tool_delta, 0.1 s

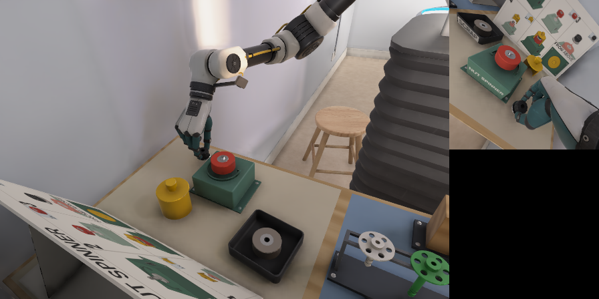R -93 442 566, 0 100 0, -42 0 -91, 15, tips 16 24 124, 15 63 125, 7 45 63, -10 42 56, -22 42 51. Base. Camera 486, -5 61 79, 100 8 0

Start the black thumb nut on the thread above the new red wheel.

R509505462500500486485t501519495i503481494m500500500r500500501l500500500 B500500500
